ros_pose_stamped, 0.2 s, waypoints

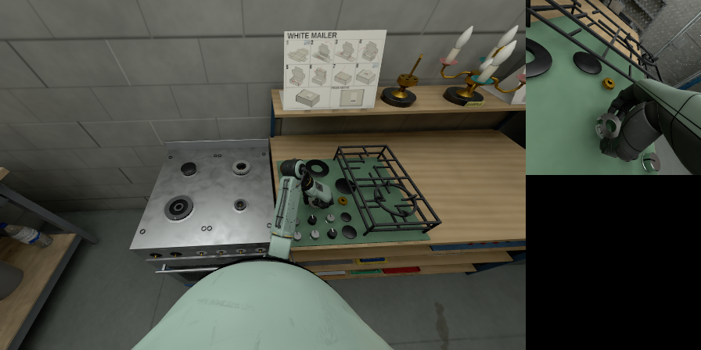R 548 -243 914, -1 0 -100, -14 -99 0, 48, tips 19 23 148, 31 91 150, 8 90 149, -13 49 73. Base. Head -1 50. Camera 107 -2 1641, 64 -1 -77, -2 -100 0
pose: {position: {x: 0.5481, y: -0.2432, z: 0.9139}, orientation: {x: 0.998, y: -0.068, z: -0.003, w: 0.000}}
gripper: {position: 0.0482}
thumb: {thumb_x: 0.0191, thumb_y: 0.0229, thumb_z: 0.1484}
index: {index_x: 0.0313, index_y: 0.0908, index_z: 0.1497}
middle: {middle_x: 0.0077, middle_y: 0.0897, middle_z: 0.1493}
ring: {ring_x: -0.0134, ring_y: 0.0490, ring_z: 0.0726}
base: {forward: 0.0000, left: 0.0000, turn_left: 0.000}
head: {pan: -0.019, tilt: 0.874}

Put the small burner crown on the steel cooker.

pose: {position: {x: 0.5481, y: -0.2432, z: 0.9259}, orientation: {x: 0.997, y: -0.072, z: 0.001, w: 0.000}}
gripper: {position: 0.0339}
thumb: {thumb_x: 0.0218, thumb_y: 0.0554, thumb_z: 0.1402}
index: {index_x: 0.0290, index_y: 0.0720, index_z: 0.1459}
middle: {middle_x: 0.0077, middle_y: 0.0748, middle_z: 0.1452}
ring: {ring_x: -0.0134, ring_y: 0.0497, ring_z: 0.0714}
base: {forward: -0.0001, left: 0.0000, turn_left: -0.001}
